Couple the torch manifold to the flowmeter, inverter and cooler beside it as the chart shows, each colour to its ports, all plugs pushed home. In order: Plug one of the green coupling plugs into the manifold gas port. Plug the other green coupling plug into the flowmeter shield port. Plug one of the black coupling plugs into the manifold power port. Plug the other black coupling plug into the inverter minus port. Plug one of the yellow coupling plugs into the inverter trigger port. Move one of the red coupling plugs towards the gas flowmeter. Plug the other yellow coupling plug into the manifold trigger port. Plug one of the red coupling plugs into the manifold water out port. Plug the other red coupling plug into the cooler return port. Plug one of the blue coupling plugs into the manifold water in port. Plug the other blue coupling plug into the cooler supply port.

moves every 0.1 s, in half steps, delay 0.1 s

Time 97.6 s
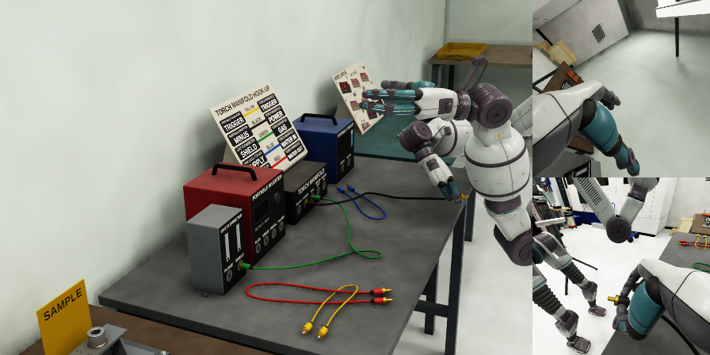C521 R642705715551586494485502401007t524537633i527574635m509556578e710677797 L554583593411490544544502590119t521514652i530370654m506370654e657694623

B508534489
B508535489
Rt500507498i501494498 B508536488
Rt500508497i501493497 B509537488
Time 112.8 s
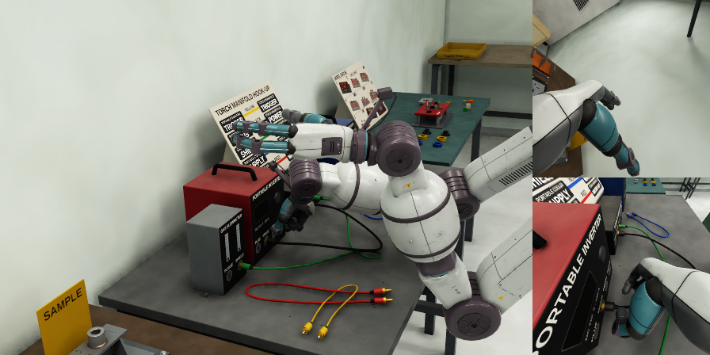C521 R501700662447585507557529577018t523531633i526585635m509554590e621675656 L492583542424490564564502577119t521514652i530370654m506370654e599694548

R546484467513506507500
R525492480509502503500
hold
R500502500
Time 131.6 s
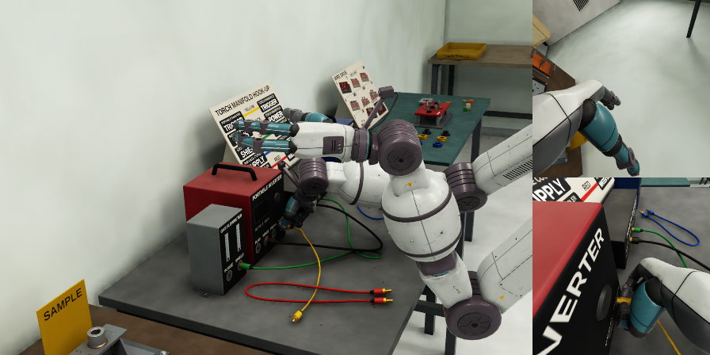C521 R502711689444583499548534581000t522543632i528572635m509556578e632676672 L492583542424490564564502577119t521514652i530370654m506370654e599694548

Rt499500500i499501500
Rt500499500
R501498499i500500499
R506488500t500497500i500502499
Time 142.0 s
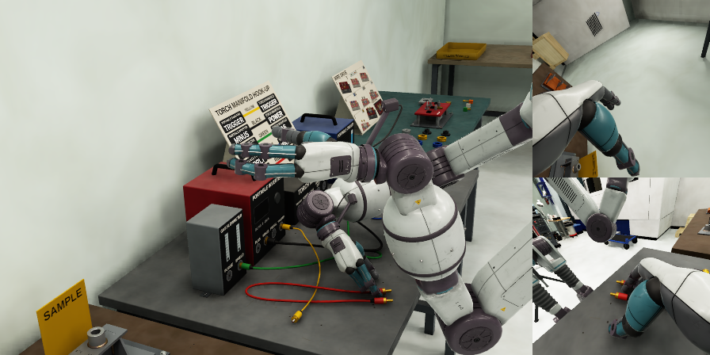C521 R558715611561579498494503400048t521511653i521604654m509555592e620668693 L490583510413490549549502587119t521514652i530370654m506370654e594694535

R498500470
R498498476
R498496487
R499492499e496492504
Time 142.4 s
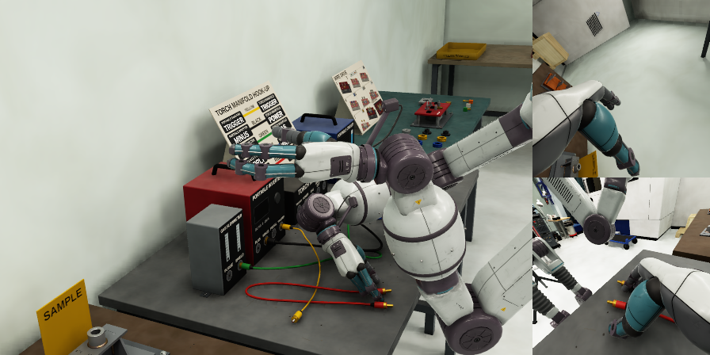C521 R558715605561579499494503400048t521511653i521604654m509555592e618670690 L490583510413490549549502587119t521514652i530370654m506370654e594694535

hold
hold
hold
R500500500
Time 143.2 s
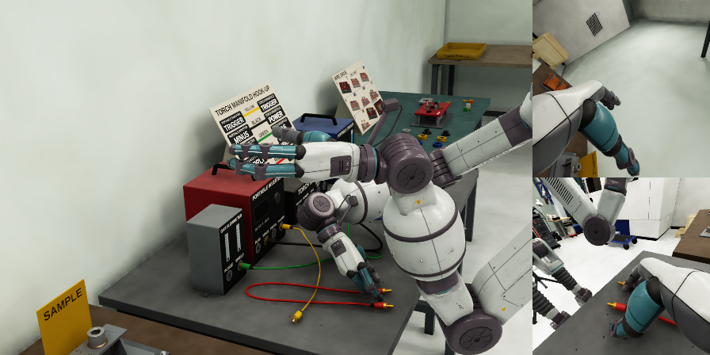C521 R558714605561579498494503400038t523517647i523597646m509555592e618669691 L490583510413490549549502587119t521514652i530370654m506370654e594694535

R504500501t501507486i502492489
R504500501t501507493i502491495
R503500500t500507498i501491499
R503500500t500509500i501495500
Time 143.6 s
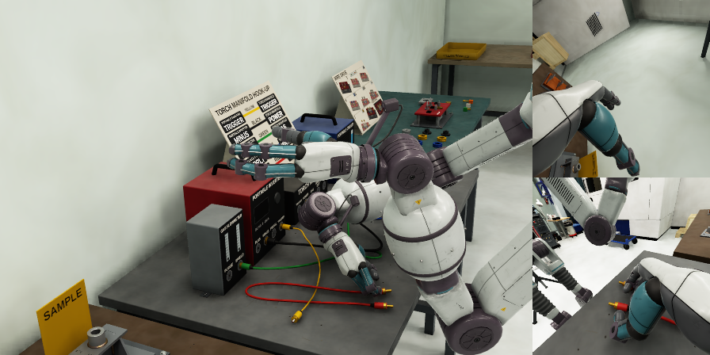C521 R559714605561579498494503400025t524526634i525588635m509555592e618669691 L490583510413490549549502587119t521514652i530370654m506370654e594694535

R504500501t500499501
R504500501t500504498i501493497m500500498
R503502500t500499499i500499500m500500501
R503512500t500504499m500500501
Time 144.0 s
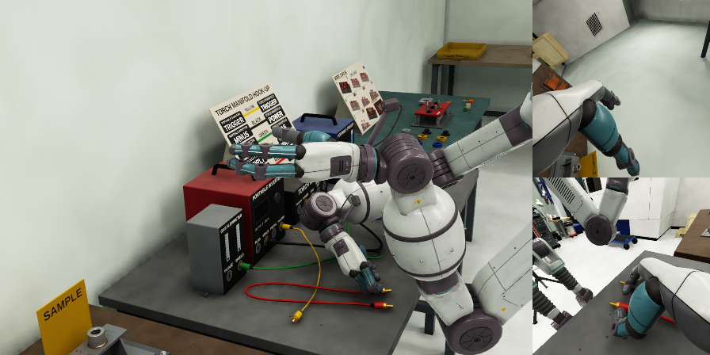C521 R560714605561579498494503400016t524531633i526581634m509555592e619669692 L490583510413490549549502587119t521514652i530370654m506370654e594694535

R501524499t500503499i500498500m500499500
R500530500t500509498i501492497m500499496
R500526500t500501500i500501500m499500500
R500520500m500500502
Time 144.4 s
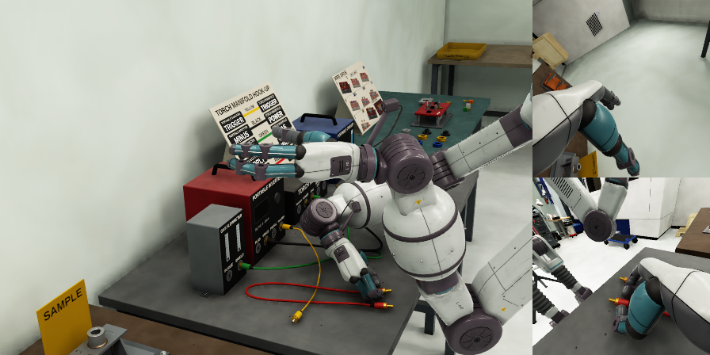C521 R560719605561579498494503400008t524537632i527577633m509554590e620670691 L490583510413490549549502587119t521514652i530370654m506370654e594694535

R500516500
hold
Rt499498502i499503502m500501501
Rt499497502i499504502
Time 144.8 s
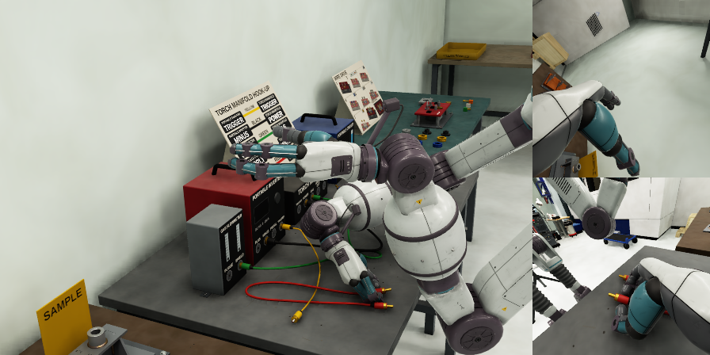C521 R560721605561579498494502400011t525535632i527580634m509554592e620671690 L490583510413490549549502587119t521514652i530370654m506370654e594694535

hold
Ri498505503
Rt499499501i499502502
R504506499t499503501i500497502
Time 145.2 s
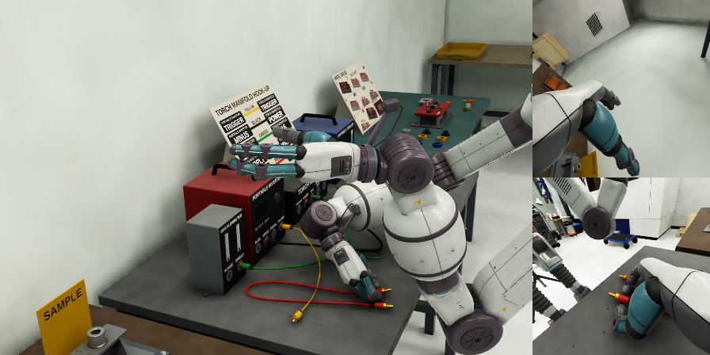C521 R560721605561580498494502400012t525535633i526580634m509554593e620671690 L490583510413490549549502587119t521514652i530370654m506370654e594694535

R506504497i500497501
Rt499504500i500496501
Rt499503500i500496500
Rt499503500i500496500
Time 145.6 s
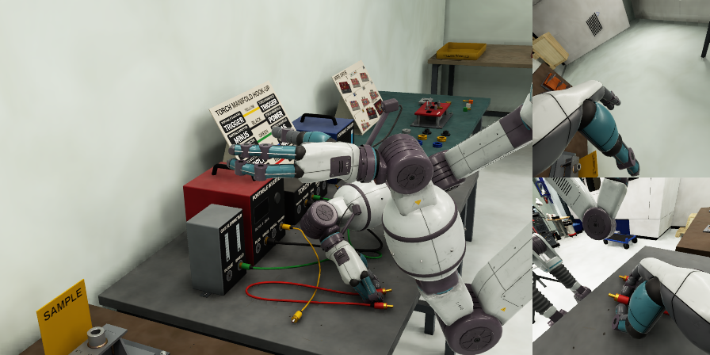C521 R560721605561579498494502400007t525538633i526577635m509554593e620671690 L490583510413490549549502587119t521514652i530370654m506370654e594694535

Ri500495500
Rt500503500i500501500
Rt500503500
Rt500501499i501498499m500500499
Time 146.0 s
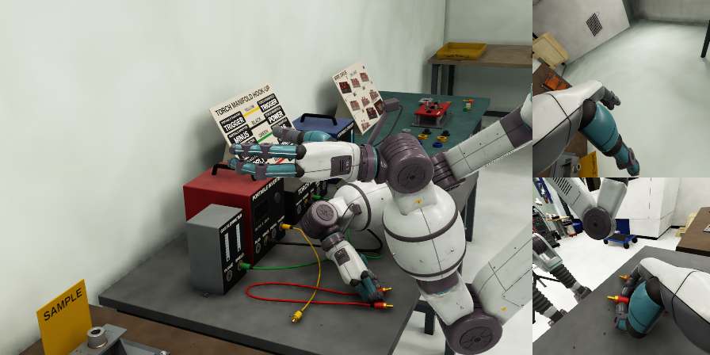C521 R560721605561579498494503400004t525540633i527574635m509555593e620671690 L490583510413490549549502587119t521514652i530370654m506370654e594694535

Rt500505498i501492498m500500496
R501504499t500509496i502488496
Rt501511496i502489496m500500496
Ri502490495m500500496
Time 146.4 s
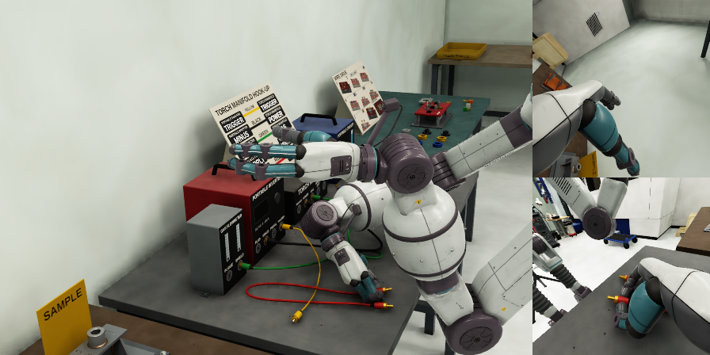C521 R560721605561579498494503400002t525541632i527571634m509555589e620671690 L490583510413490549549502587119t521514652i530370654m506370654e594694535

R501500499m500500496
R501496499t500511496i501490495m500500496
R500488500m500500496
R500476500t500508497i501493497m500500496
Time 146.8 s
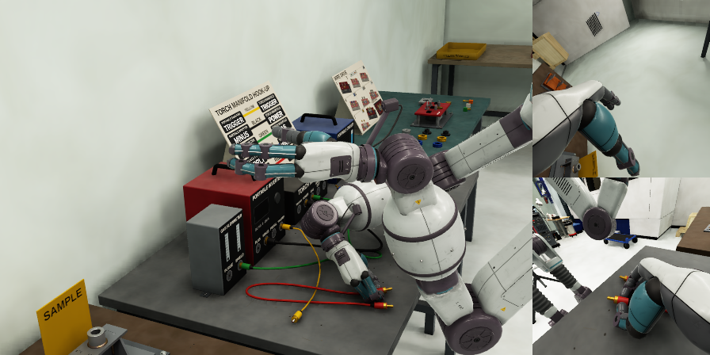C521 R560720605561579498494503400001t524541633i527571635m509555584e620671690 L490583510413490549549502587119t521514652i530370654m506370654e594694535

R501462501t501505498i501496498m500500496
R501450501m500500497
R500442500m500501497
R499446499e490480513
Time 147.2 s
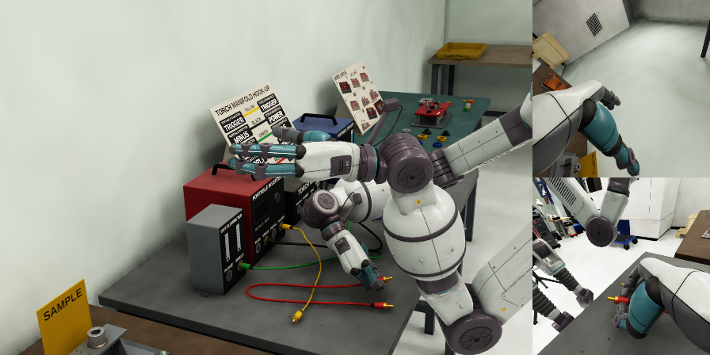C521 R560711605561579498494503400002t524541633i527572635m509555580e619669692 L490583510413490549549502587119t521514652i530370654m506370654e594694535

R500470500
hold
R500500500
hold
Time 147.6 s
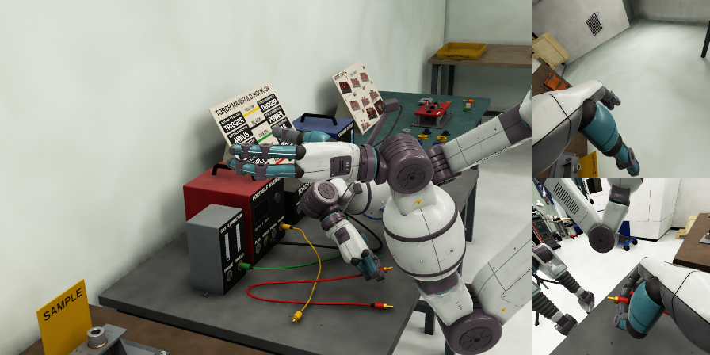C521 R560706605561579498494503400002t524541633i527572635m509556578e618666694 L490583510413490549549502587119t521514652i530370654m506370654e594694535

hold
hold
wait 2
R493498487500508500500
R482494472500518503500
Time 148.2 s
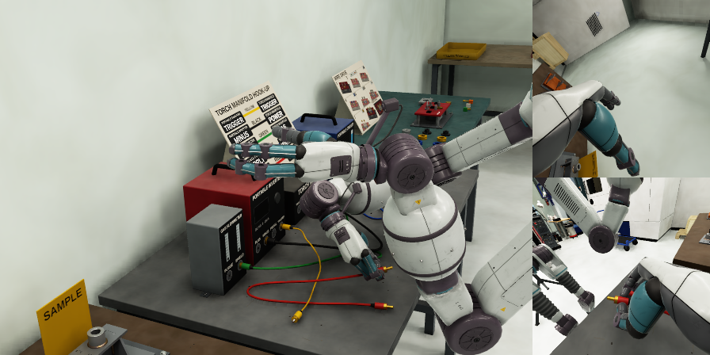C521 R560705605561579498494503400002t524541633i527572635m509556578e618666694 L490583510413490549549502587119t521514652i530370654m506370654e594694535

R472492460500526503500
R464490454500532503500i501495498
R457490453501536504500t501507497i501493497
R454488458501538504500t501508497i501492497
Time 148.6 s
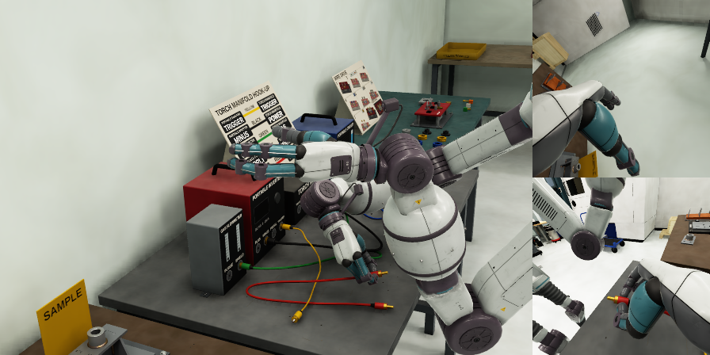C521 R555704597559580488476503403002t524541633i527572635m509556578e618668692 L490583510413490549549502587119t521514652i530370654m506370654e594694535

R453490463500538506500t501509496i501491496
R451492467500538506500t502510495i502490495
R448494470501538504500t502512495
R447494474501538504500i502490495
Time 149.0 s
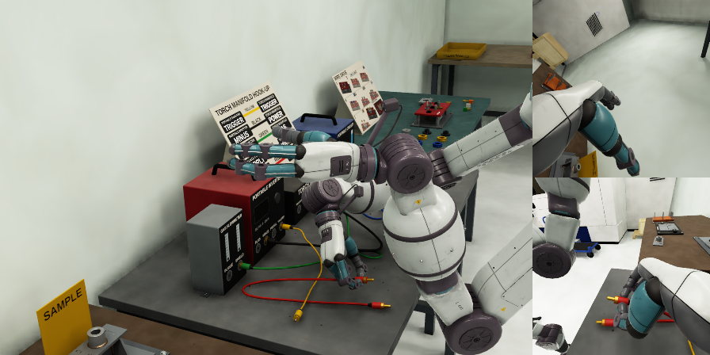C521 R544702587551582474451503413002t524541633i527571635m509556578e618669690 L490583510413490549549502587119t521514652i530370654m506370654e594694535

R446494478501538504500t502511495e499500499
R446494481501538504500e499498499
R443494484501538504500
R446498487501538504500
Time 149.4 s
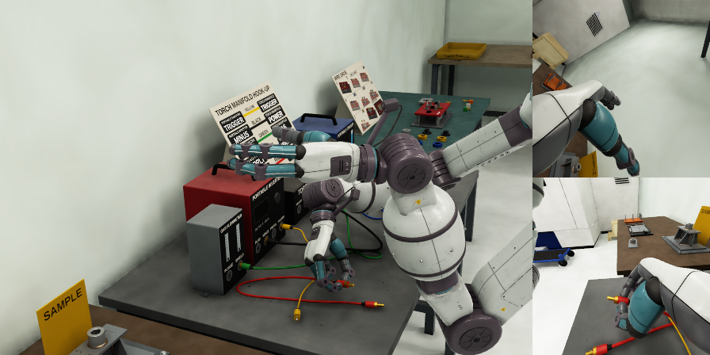C521 R531700582541583463429504430002t524541633i527571635m509556578e617669689 L490583510413490549549502587119t521514652i530370654m506370654e594694535

R446500490501538504500
R446500493504538504500
R446500495504538504500
R448500497503538503500
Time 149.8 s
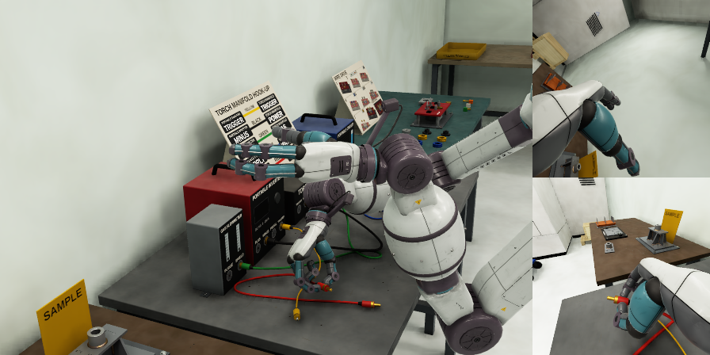C521 R519700579528584454412504452002t524541633i527571635m509556578e616670687 L490583510413490549549502587119t521514652i530370654m506370654e594694535

R450502500503538503500
R451504502504538504500
R453504502506538503500
R455504504504538501500
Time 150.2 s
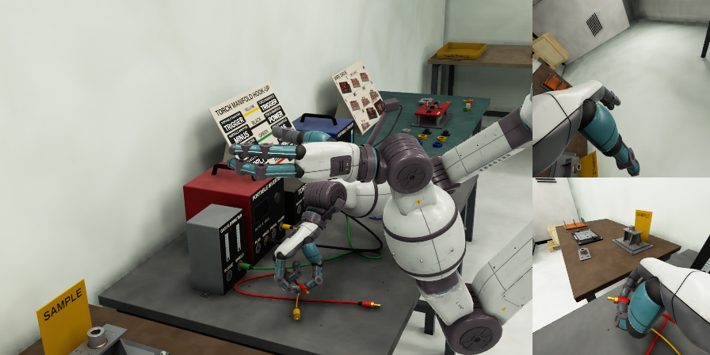C521 R507700579514586450402503478002t525541633i527571635m509556578e614673683 L490583510413490549549502587119t521514652i530370654m506370654e594694535

R456506505504538501500
R459510508504538501500
R461510509506538503500e494516469
R463510509507538501500
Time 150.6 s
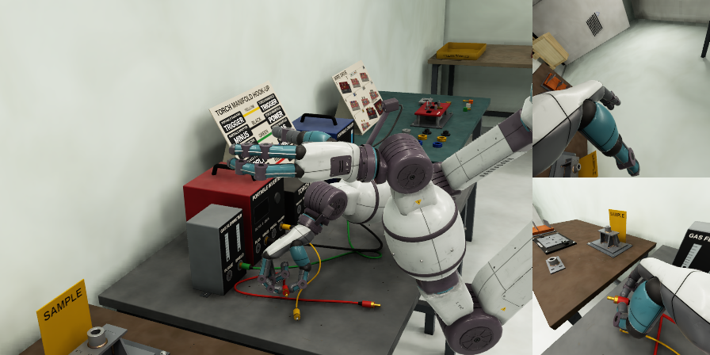C521 R497701580500587450400504506002t525541633i527571635m509556578e613677676 L490583510413490549549502587119t521514652i530370654m506370654e594694535

R466512509506538500500
R469514509506536500500
R472514509506536500500
R473514510506538500500
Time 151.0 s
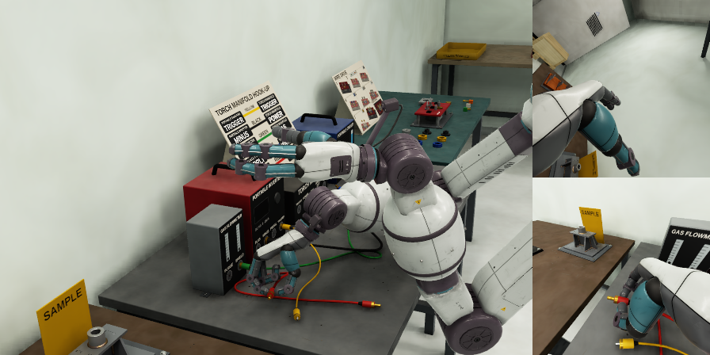C521 R490704582488588455405503532002t525541633i527571635m509556578e611680668 L490583510413490549549502587119t521514652i530370654m506370654e594694535

R476518510504538499500
R479520510504538499500e489512456
R482520510504538499500e486508456
R483520509506538500500e486508454
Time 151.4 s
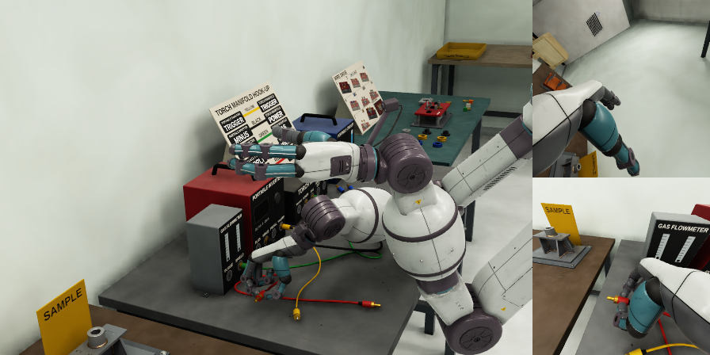C521 R484707585477589461418504557002t525541633i527571635m509556578e610683659 L490583510413490549549502587119t521514652i530370654m506370654e594694535

R486522509504534499500
R490528507504530499500
R489536509504518499500t501509496i501491496
R490546510t501510496i501490495
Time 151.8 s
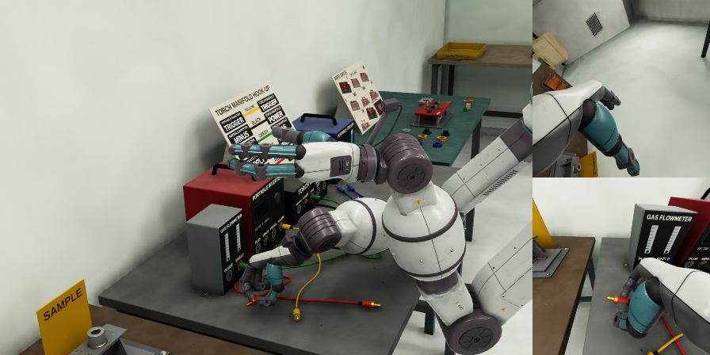C521 R480713587469590470436503577002t525541633i527571635m509556578e607686648 L490583510413490549549502587119t521514652i530370654m506370654e594694535

R493542507t501507497i501493497
R499530504t501506498i501495497
R499512501t501505498i501496498
R500504500t501505498
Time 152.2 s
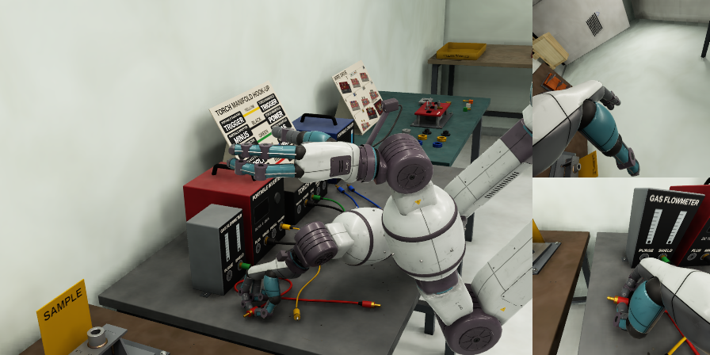C521 R479720588469591471437503577002t524541633i527571635m509556578e608687647 L490583511413490549549502587119t521514652i530370654m506370654e594694535

Ri501495498
hold
hold
hold
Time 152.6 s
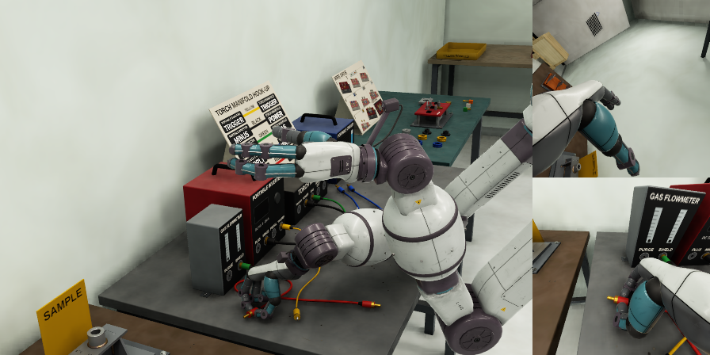C521 R479721588469591472437502577002t525541633i527572635m509556578e609687647 L490583510413490549549502587119t521514652i530370654m506370654e594694535

Rt500504499i500496498
Rt500501500i500499500
Rt500499500i500501500
hold
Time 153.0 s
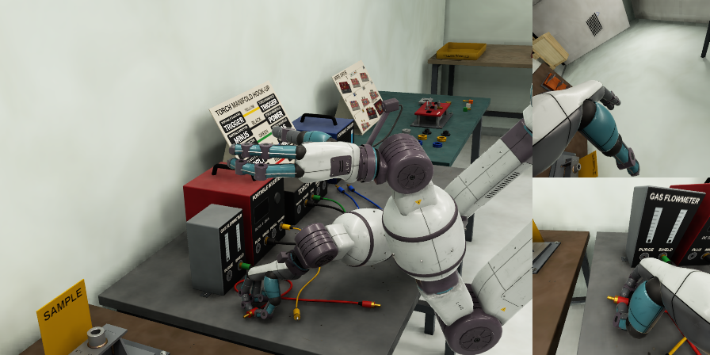C521 R479721588469591472437502577003t525540633i527573635m509556578e609687647 L490583510413490549549502587119t521514652i530370654m506370654e594694535

Rt500499500i500501500
Rt500499500i500501500
Rt500496500i500503500
Rt500492501i499509500m500499504
